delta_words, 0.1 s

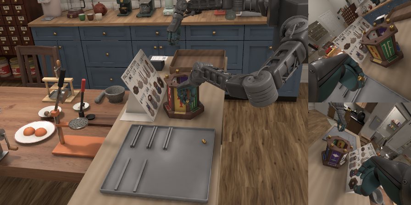R 77 692 1991, 0 100 0, -59 0 -81, 28, tips 15 26 124, 24 68 125, 6 69 125, -10 41 66. L 101 800 1443, 0 100 0, 72 0 -69, 10, tips 15 -32 124, 24 -57 126, 6 -57 125, -10 -43 56. Base. Camera 988, -4 48 88, 100 7 0

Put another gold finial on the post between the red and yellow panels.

R right 0 close 1t500500500i500500500m500499499r500500500 L left 18 up 29 away 54 tipaway 0 close 10t502487496i499507498m500505498r500500500 B500500500
